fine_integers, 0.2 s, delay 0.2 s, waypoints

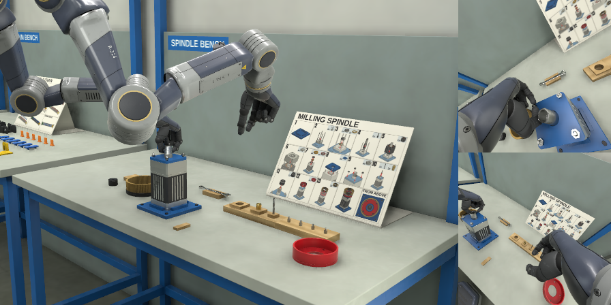R 465 -350 1152, -8 33 -94, 96 26 1, 12, tips 15 28 125, 15 66 125, 6 44 74, -10 40 66, -21 39 60. L 542 34 1010, 1 0 -100, -99 -16 -1, 0, tips 18 -35 106, 19 -56 108, 7 -43 70, -10 -40 63, -21 -39 56. Base. Camera -478 -1222 1382, 70 68 -22, 70 -71 1
46494,-34977,115229,-17305,-22671,-3108,1162,1505,2835,12465,1530,6606,12507,644,4387,7450,-958,3987,6571,-2147,3918,5951,54225,3386,100964,-23931,20265,-217,0,1794,-3512,10600,1871,-5607,10768,675,-4333,7035,-968,-4039,6281,-2087,-3905,5624,0,0,0

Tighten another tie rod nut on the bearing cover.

46515,-34973,115222,-17308,-22677,-3102,1169,1503,2847,12465,1516,6579,12504,638,4397,7469,-963,4079,6545,-2091,3913,5916,54225,3386,100764,-16050,26978,39,0,1794,-4212,10200,2059,-4699,10356,678,-4338,6629,-966,-4144,5978,-2095,-4041,5362,-44,6,2
